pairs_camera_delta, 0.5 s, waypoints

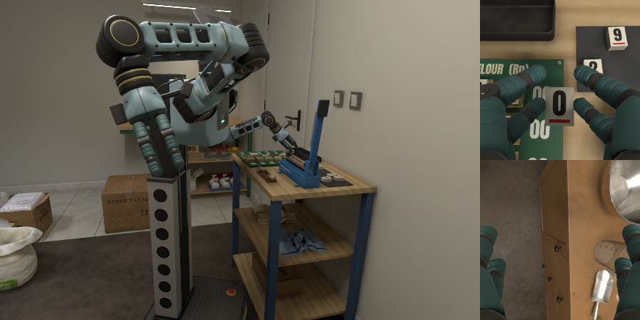R -127 8 512, 35 94 5, 23 -3 -97, 112, tips 19 -66 131, 19 66 131, -19 66 131, -19 -66 131. L 286 -72 1641, 64 66 41, 27 30 -91, 25, tips 19 20 131, 19 -20 131, -19 -22 131, -19 22 131. Base. Camera 468, 2 -96 -27

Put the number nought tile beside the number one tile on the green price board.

R: position x=+0 y=+0 z=+0 | L: position x=-148 y=-7 z=+88 rotation rx=+2.8 ry=+0.8 rz=-0.8 grip=+1 thumb thumb_x=+0 thumb_y=+0 thumb_z=+0 index index_x=+0 index_y=+0 index_z=+0 middle middle_x=+0 middle_y=+5 middle_z=-1 ring ring_x=+0 ring_y=-4 ring_z=-1 | base forward=+0 left=+0 turn_left=+0.0
